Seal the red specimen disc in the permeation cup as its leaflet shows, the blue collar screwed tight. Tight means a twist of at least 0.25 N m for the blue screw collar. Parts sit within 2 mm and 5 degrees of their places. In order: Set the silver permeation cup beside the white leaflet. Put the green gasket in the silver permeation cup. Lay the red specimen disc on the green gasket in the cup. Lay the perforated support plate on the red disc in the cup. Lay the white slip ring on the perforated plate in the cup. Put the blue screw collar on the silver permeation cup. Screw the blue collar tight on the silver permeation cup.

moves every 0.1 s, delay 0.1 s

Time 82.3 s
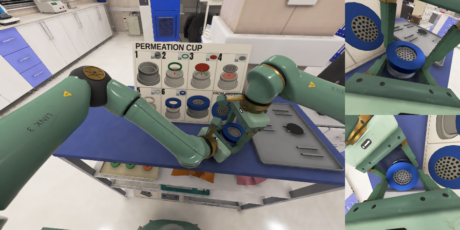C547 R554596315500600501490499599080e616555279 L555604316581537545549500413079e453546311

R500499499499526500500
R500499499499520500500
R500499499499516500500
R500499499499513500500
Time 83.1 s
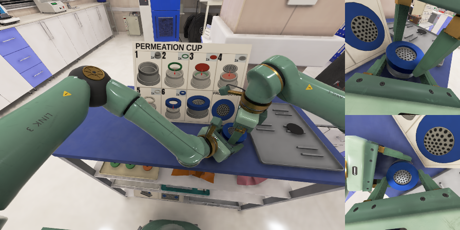C547 R554596315500600501549499587080e615558279 L555604316582537544548500412079e452546311

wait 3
R500499498
hold
hold
R500499498500501501514 L500499499500499500520
hold
hold
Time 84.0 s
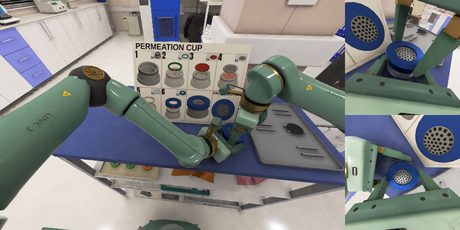C547 R554596314500600501550499587090e615558279 L555604315582537544548500412080e452546311

R500500500
R500499500 L498499499
R500496500 L496498498
R499489499 L491496495
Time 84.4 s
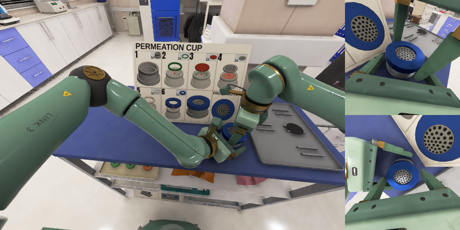C547 R554596314500600501550500586094e615558279 L555604315581537545548500413099e453546311

R499483499 L484494491
R500475500 L477490487
R500468500 L472485484e482484502
R500465500 L470482483e481481501
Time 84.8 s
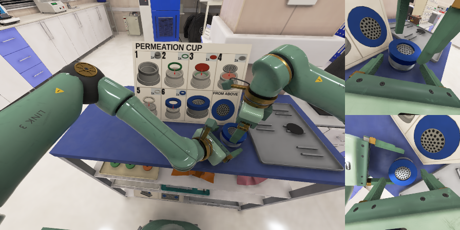C547 R554591314500600501550500586094e615555280 L550603313581537545549500413099e448544312

R500468499e498475504 L471481483e480482500
R500474500e499477503 L476484486e483484499
R500482500 L483488490e489490499
R500489500 L491493494
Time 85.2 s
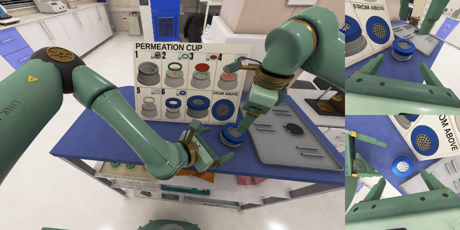C547 R554576314500600501551500586094e615545281 L537595305581537545549500413099e440536312

L497497498
hold
R500500499
hold
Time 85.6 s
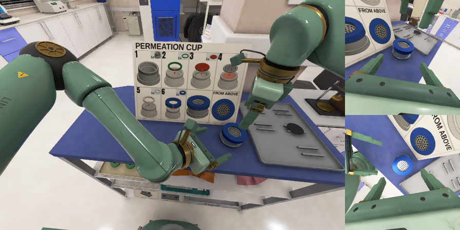C547 R554573314500600501550500586094e614543281 L534593304581537545549500413099e438535312

hold
hold
R500500500
hold
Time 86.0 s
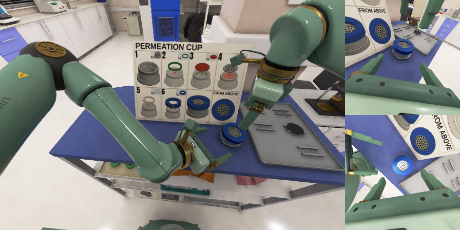C547 R554573314500600501550500586094e614543281 L534593304581537545549500413099e438535312

hold
hold
hold
hold
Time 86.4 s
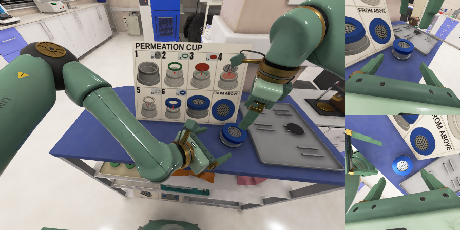C547 R554574314500600501550500586094e614543281 L534593304581537545549500413099e438535312

done
